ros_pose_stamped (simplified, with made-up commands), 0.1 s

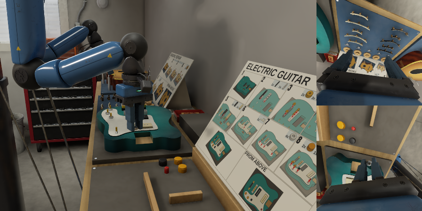R 325 -345 990, 0 -1 -100, -96 -28 1, 17. L 352 286 1056, 37 0 -93, 0 100 0, 94. Base. Camera 151 -1037 1260, 32 90 -28, 94 -33 1
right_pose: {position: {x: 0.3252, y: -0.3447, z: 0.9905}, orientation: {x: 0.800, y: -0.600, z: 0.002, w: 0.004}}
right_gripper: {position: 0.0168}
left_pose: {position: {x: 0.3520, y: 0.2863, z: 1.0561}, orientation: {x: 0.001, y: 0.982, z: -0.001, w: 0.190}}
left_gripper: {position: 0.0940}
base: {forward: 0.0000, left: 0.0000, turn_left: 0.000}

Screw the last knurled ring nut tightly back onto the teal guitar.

right_pose: {position: {x: 0.3096, y: -0.2942, z: 0.9896}, orientation: {x: 0.913, y: -0.408, z: -0.001, w: -0.001}}
right_gripper: {position: 0.0080}
left_pose: {position: {x: 0.3522, y: 0.2862, z: 1.0561}, orientation: {x: 0.001, y: 0.982, z: -0.001, w: 0.190}}
base: {forward: 0.0001, left: 0.0002, turn_left: 0.000}
